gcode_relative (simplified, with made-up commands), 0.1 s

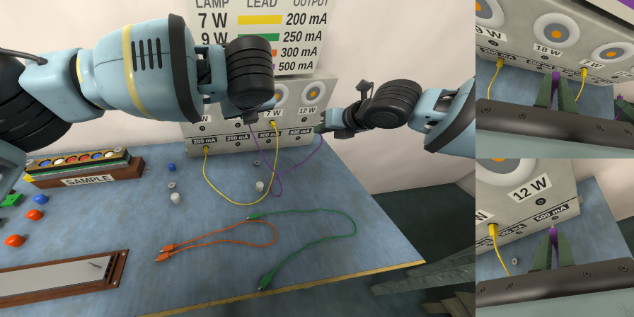R 645 -268 149, 65 17 -74, 5 -98 -18, 12. L 606 -22 230, 71 -3 -70, 12 -98 16, 12. Base. Head 0 46. Camera 212 0 458, 70 0 -72, 0 -100 0

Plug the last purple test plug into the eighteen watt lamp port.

T1 G91 G1 X8.2 Y3.2 Z-21.2 A0.8 B0.1 C1.1 S0.0
T2 G91 G1 X9.1 Y3.9 Z-20.7 A-0.9 B-0.2 C0.8 S0.0
